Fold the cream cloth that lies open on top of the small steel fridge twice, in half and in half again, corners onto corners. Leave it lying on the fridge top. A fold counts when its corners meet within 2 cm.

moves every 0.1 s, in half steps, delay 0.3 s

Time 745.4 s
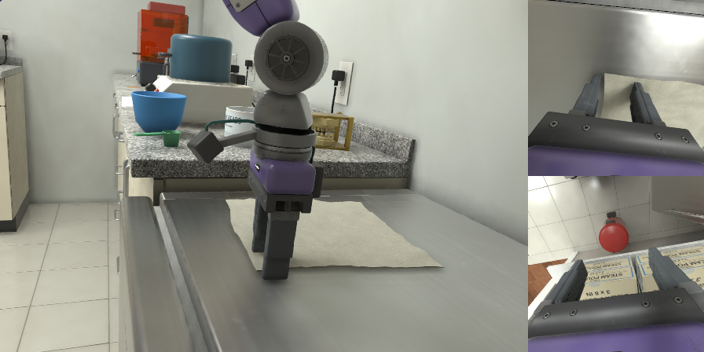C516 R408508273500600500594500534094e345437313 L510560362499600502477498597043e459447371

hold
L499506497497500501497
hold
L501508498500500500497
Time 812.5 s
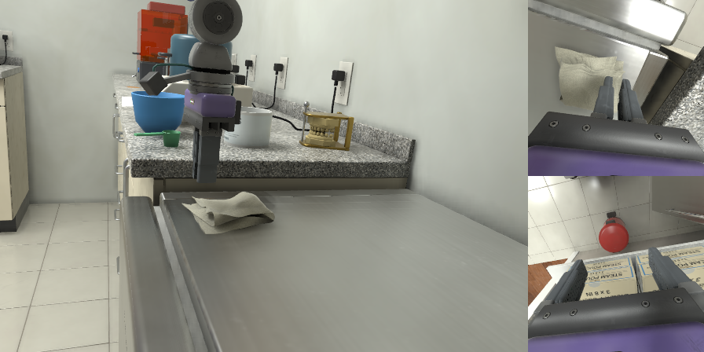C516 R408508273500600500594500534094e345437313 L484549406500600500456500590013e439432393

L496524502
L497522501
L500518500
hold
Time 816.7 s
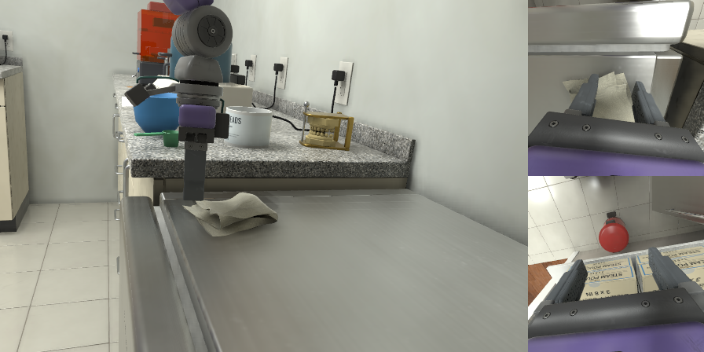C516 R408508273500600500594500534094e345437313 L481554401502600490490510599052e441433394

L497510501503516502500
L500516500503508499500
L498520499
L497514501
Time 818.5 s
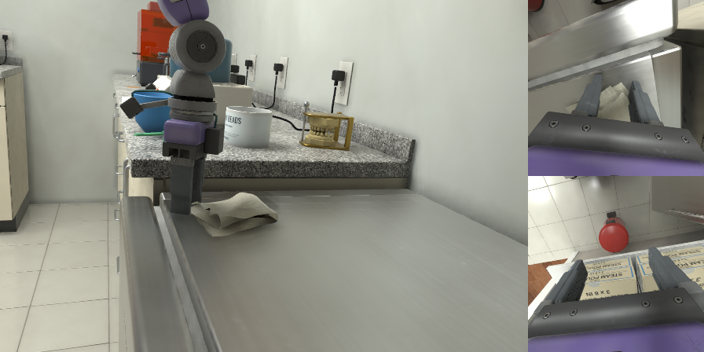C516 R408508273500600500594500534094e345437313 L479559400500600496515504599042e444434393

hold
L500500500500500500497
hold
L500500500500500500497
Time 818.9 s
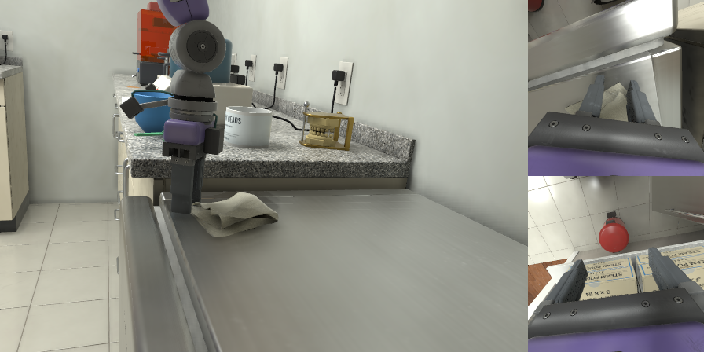C516 R408508273500600500594500534094e345437313 L479559400500600496515504599036e444434393

hold
hold
hold
hold
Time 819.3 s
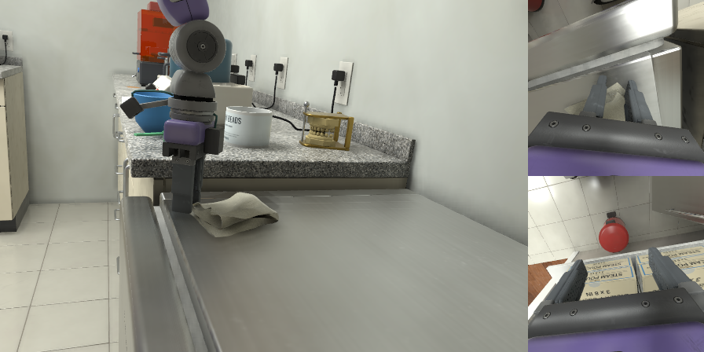C516 R408508273500600500594500534094e345437313 L479559400500600496515504599030e444434393

hold
hold
hold
L500500500500500500540
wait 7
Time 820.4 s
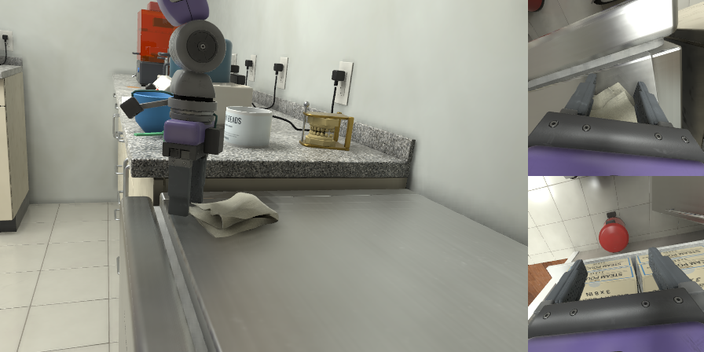C516 R408508273500600500594500534094e345437313 L479559400500600496515504599065e444434393

L500492500500498500500
L502476497502496501500
L506470494502490501500
L513474491503482499500
L518484490504478500500
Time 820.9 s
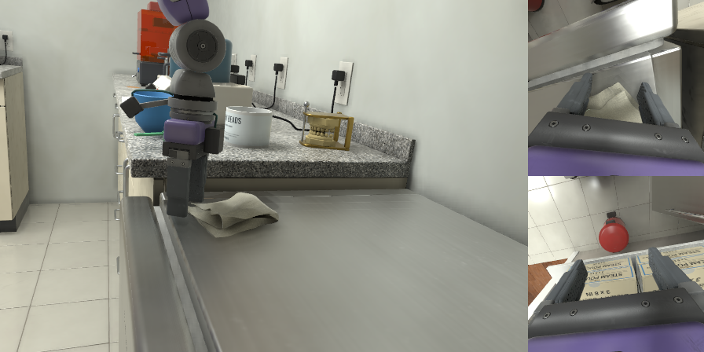C516 R408508273500600500594500534094e345437313 L479557400499600496514504599070e442433393

L517490487504480500500
L516496489503484499500
L513498491503486499500
L509500494502490501500
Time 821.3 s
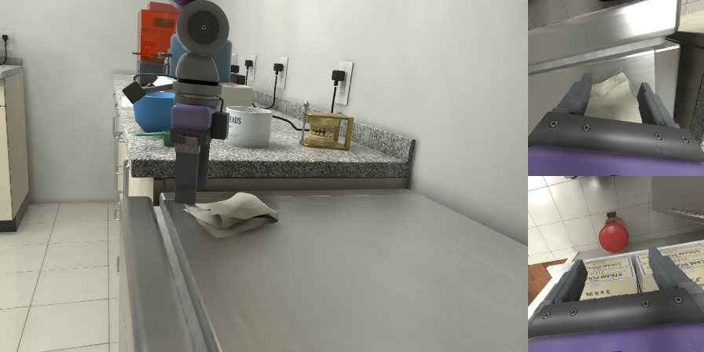C516 R408508273500600500594500534094e345437313 L481553398500600498503502600070e440432392

hold
hold
hold
L502498497497492498500
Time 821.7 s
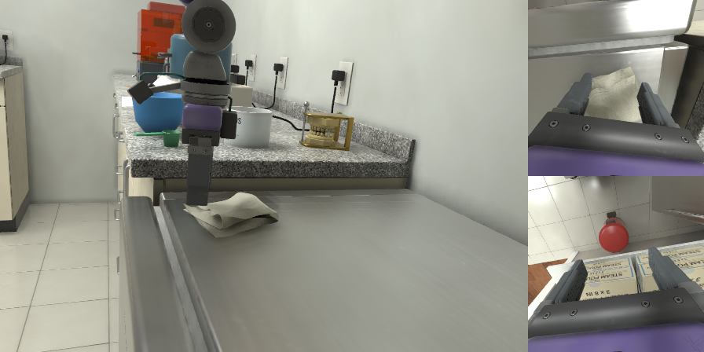C516 R408508273500600500594500534094e345437313 L484552396499600500492500600070e441432391

L504498493495484497500
L504498490495476497500
L505498489493472496500
L506498487492470495500
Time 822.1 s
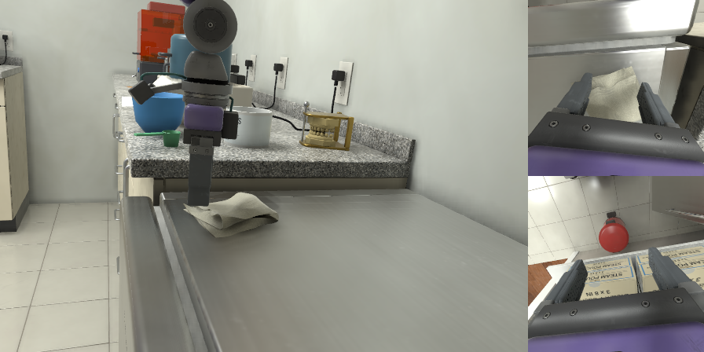C516 R408508273500600500594500534094e345437313 L484552396500600499489501599070e441432391

L506500490490468496500
L506498490490468496500
L507498488490468496500
L507498488492468495500
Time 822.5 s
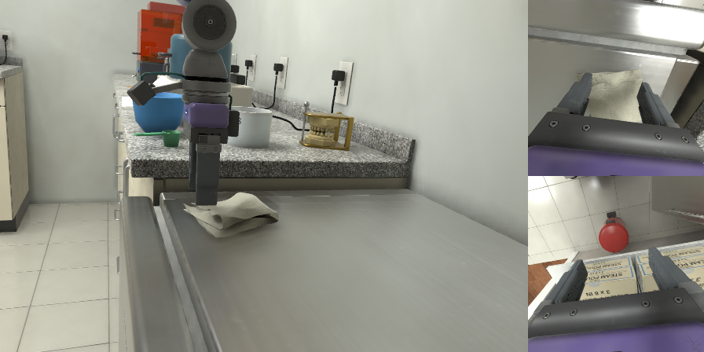C516 R408508273500600500594500534094e345437313 L485551393504600494470507595070e440432392

L507498488492468495500
L506498490492472497500
L505498492492476497500
L504498493495480497500
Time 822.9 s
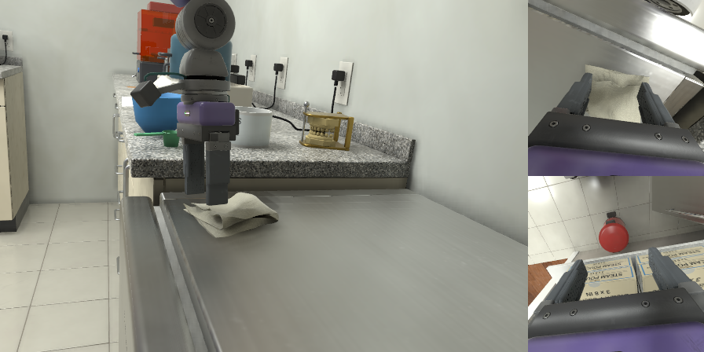C516 R408508273500600500594500534094e345437313 L487551391509599489447514584070e439431392

L503498495497486498500
L502500497498492499500
hold
hold
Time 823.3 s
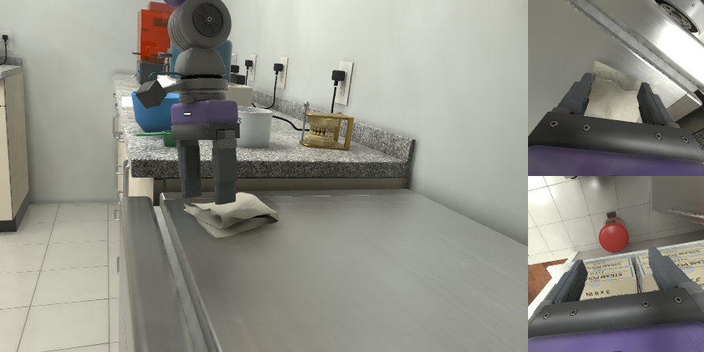C516 R408508273500600500594500534094e345437313 L488551389514598486433520571070e438431392

hold
L500506496497492498462
L501514491494482494500
L501518491496482495500
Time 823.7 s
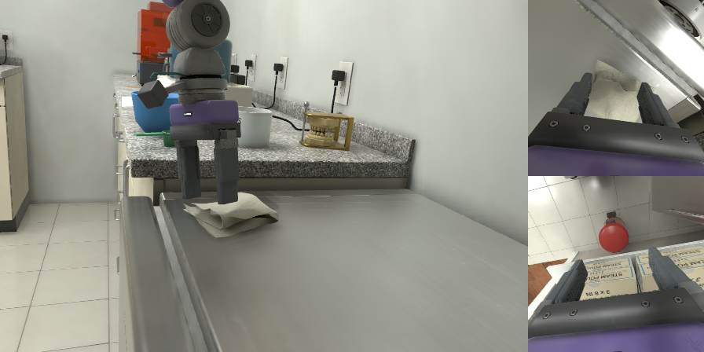C516 R408508273500600500594500534094e345437313 L488551388515598486430521569070e438431392

L500520496498486496500
L501520498499492497500
L500518500
L500510500
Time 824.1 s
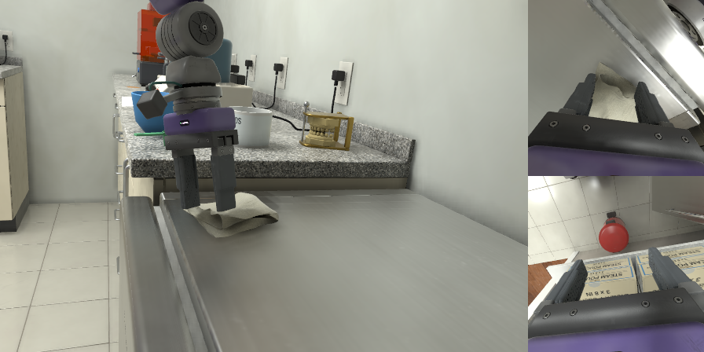C516 R408508273500600500594500534094e345437313 L489554387519597484424525560053e440432392

hold
L500500500
hold
hold
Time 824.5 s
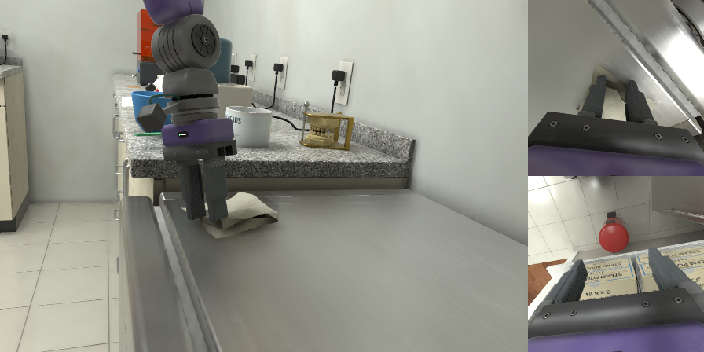C516 R408508273500600500594500534094e345437313 L489557387520597485423525558032e443433392

hold
L500502500
hold
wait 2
L500500500501500503516
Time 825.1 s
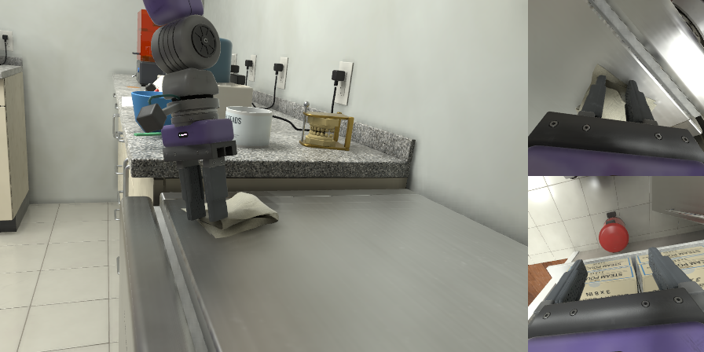C516 R408508273500600500594500534094e345437313 L489557387520597485423525558032e443433392

L501502498505502508500
L502502497508506510500
L504502493508508510500
L504502493508508510500
L506502494506508509500
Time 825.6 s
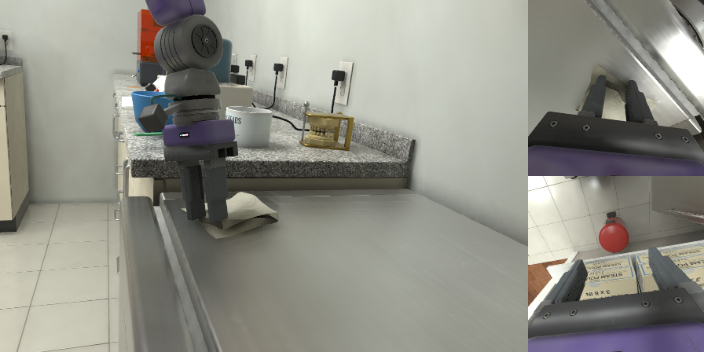C516 R408508273500600500594500534094e345437313 L489557387518597486422523559037e443434391

L505500496504506505500
L501500498
L498500499502502501500
hold
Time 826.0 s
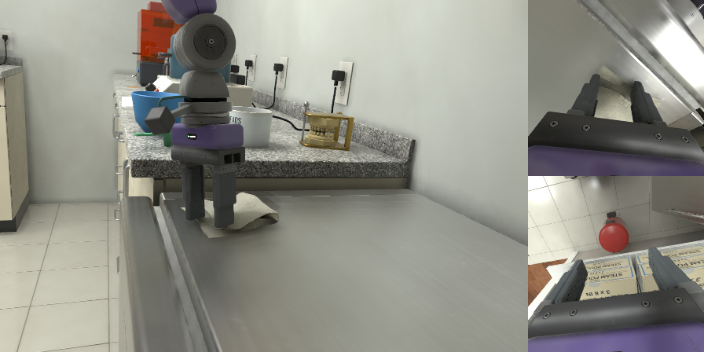C516 R408508273500600500594500534094e345437313 L490558385510599491425513565048e446435387

hold
hold
L500502500502504501500
L498508499506512506500
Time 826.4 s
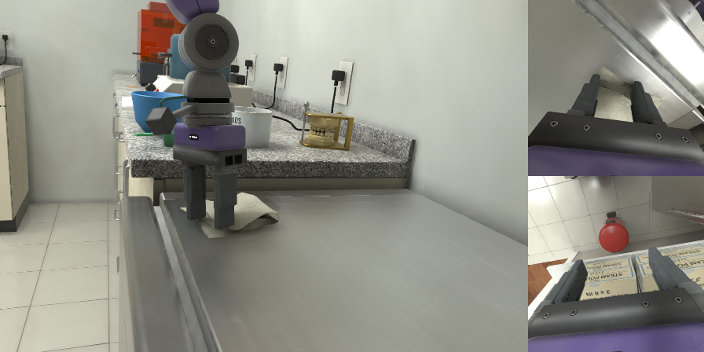C516 R408508273500600500594500534094e345437313 L490557385509599492426512566048e446435387

L497512498508514510500
L497510498508512510500
L498506499508508510500
L498502499511504509500
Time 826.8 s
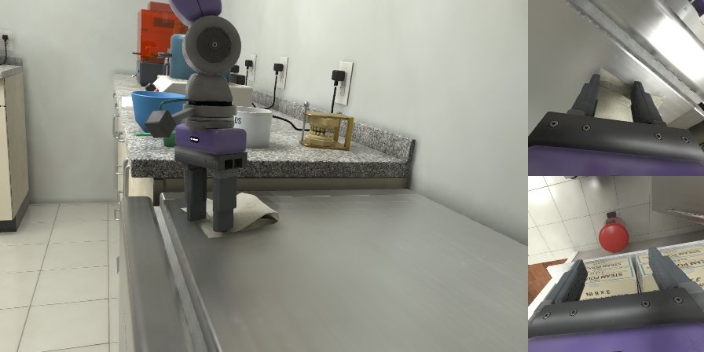C516 R408508273500600500594500534094e345437313 L489558385506600495430508571048e447436386

L500502500507500507500
L498504499
hold
hold
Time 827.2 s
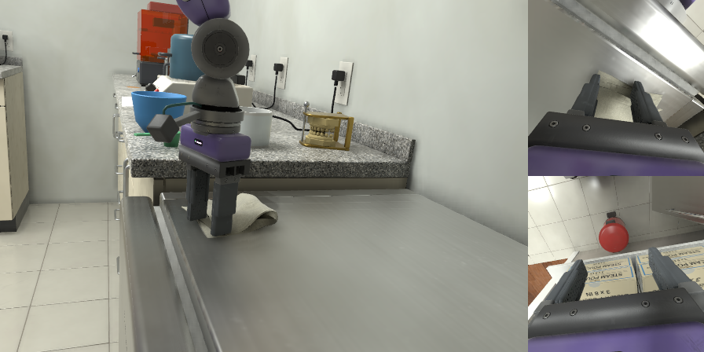C516 R408508273500600500594500534094e345437313 L489559385499600502433498574048e449437382

hold
L498506499
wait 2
L499484502501502503500
L499466506501504503500
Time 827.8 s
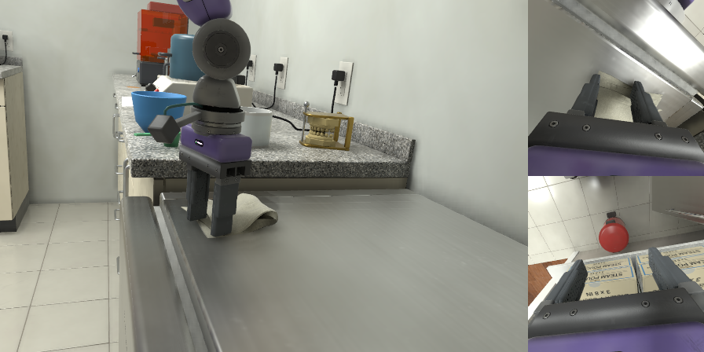C516 R408508273500600500594500534094e345437313 L489559385498600502433497574048e449437381

L499462516498514499500
L501466524497524498500
L504476531498528499500
L506484532498526499500
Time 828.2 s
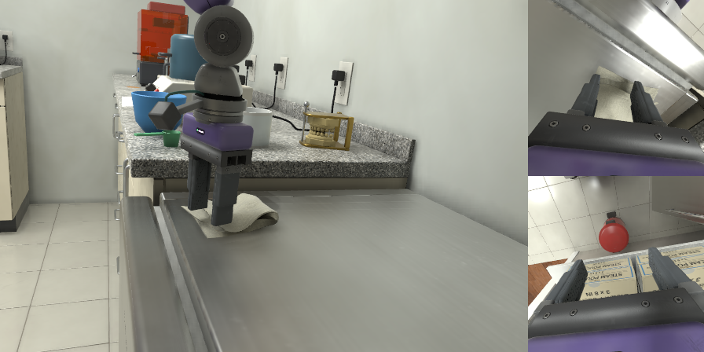C516 R408508273500600500594500534094e345437313 L489553387498600502437497577048e445434384

L502492527498520499500
L502496520498514499500
L501498510498508499500
hold
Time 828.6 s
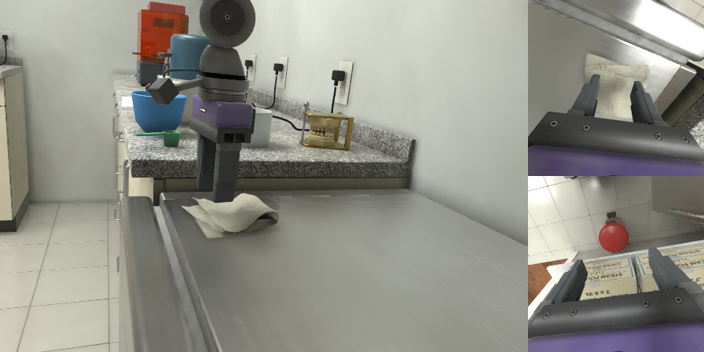C516 R408508273500600500594500534094e345437313 L490549393499600501452499588048e442433388

L500500500
hold
L500500500500502500488
L498502503502508501500
L494502506503514499500
L491502506504520500500
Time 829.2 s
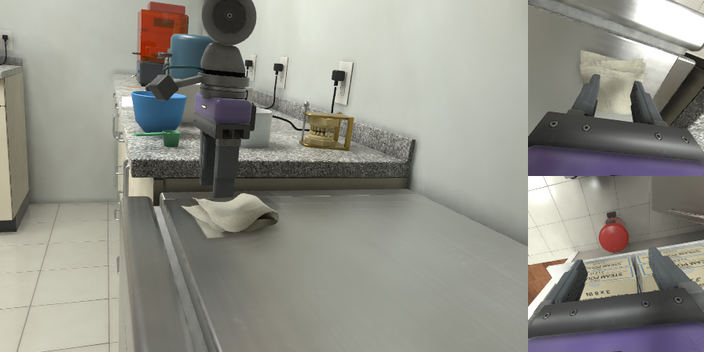C516 R408508273500600500594500534094e345437313 L490549394500600500456500590048e442433388

L490500508504526500500
L489502510504530500500
L487504513504532500500
L487502513504532500500
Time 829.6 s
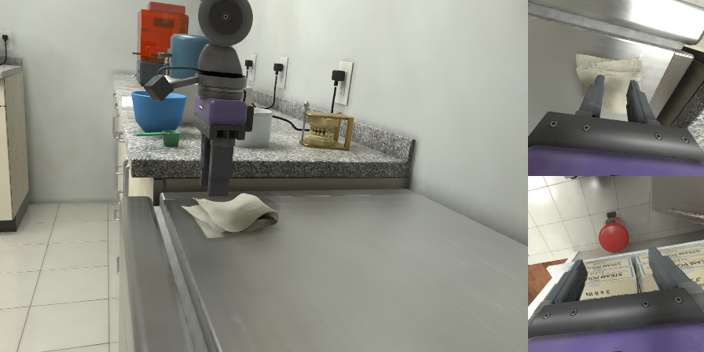C516 R408508273500600500594500534094e345437313 L489549396500600502467498595036e441432389

L488502511504534500500
L486504510506534501500
L488506511507532500500
L488506511506532499500
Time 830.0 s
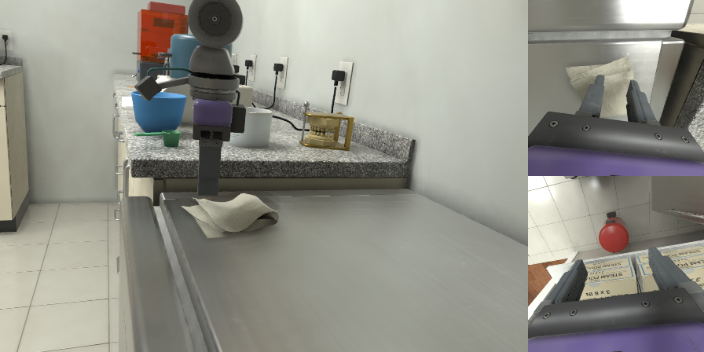C516 R408508273500600500594500534094e345437313 L486550398501600505488495599036e440432390

L489506510504532500500
L490506508504528500500
L492508509504522500500
L489516510502514501500
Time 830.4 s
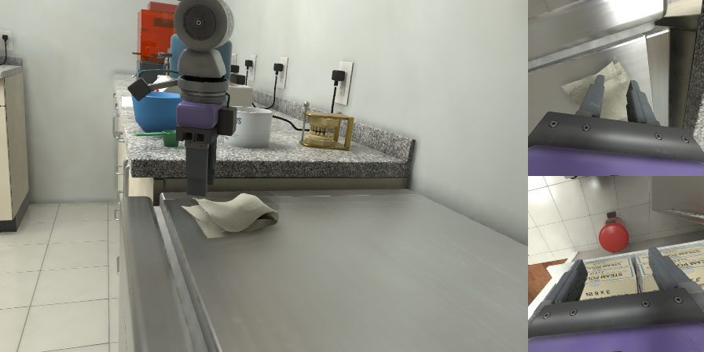C516 R408508273500600500594500534094e345437313 L484551400503600509514491599036e439431390

L488526511502506501500
L493526507
L496522502
L497512501
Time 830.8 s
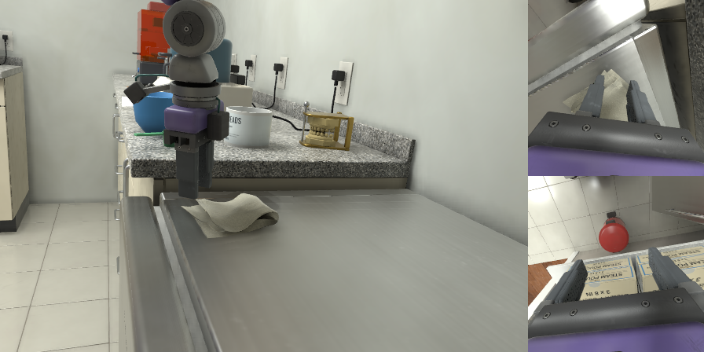C516 R408508273500600500594500534094e345437313 L481553402504599511531488594036e439431390

hold
hold
hold
hold
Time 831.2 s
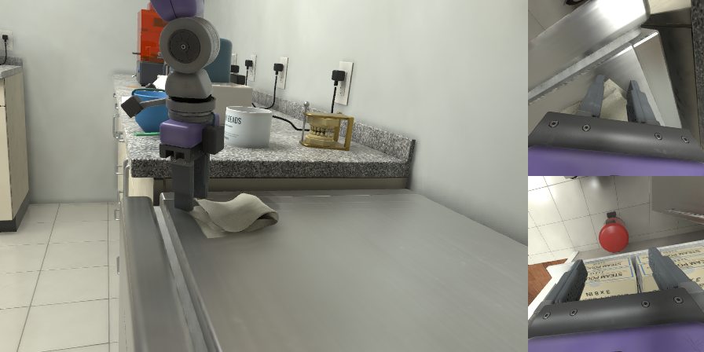C516 R408508273500600500594500534094e345437313 L480558404504599512532488594036e443433389

L500502500
L500504500
L500504500
hold
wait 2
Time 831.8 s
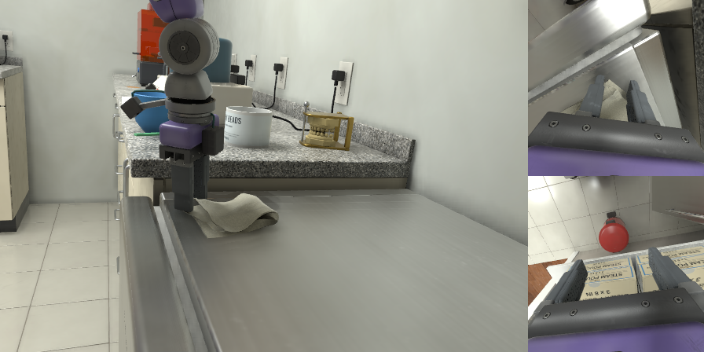C516 R408508273500600500594500534094e345437313 L480558404504599512531488594036e443434389

L502502501
L502504501
L500504500
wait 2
L500504500500502500497
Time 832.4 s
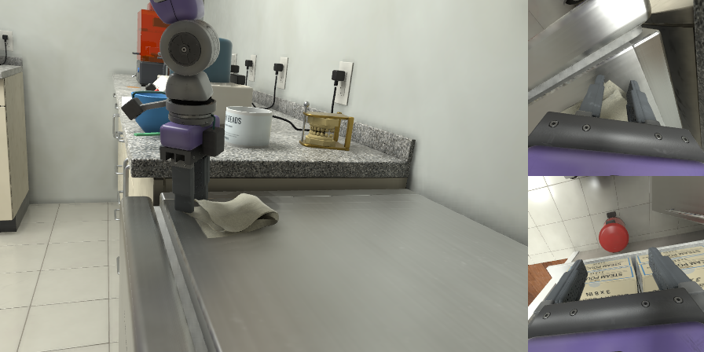C516 R408508273500600500594500534094e345437313 L480558404504599512531488594036e444434389

L498504499
L498502496
L499502494500500500496
L499504494
L497502493502500501497
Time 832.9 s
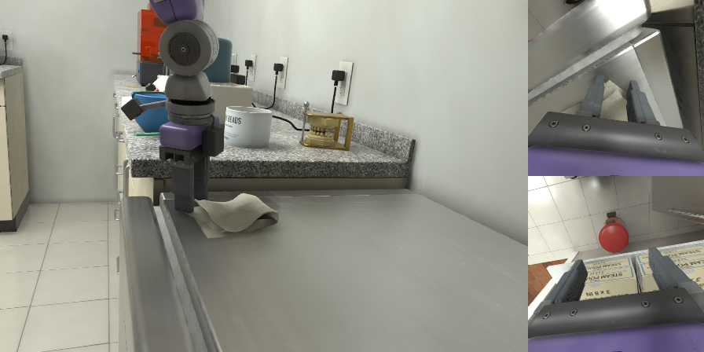C516 R408508273500600500594500534094e345437313 L480558403504599511532488594036e444434389

L497502493
L497502493500498500497
L497504493
L498504496499500502497
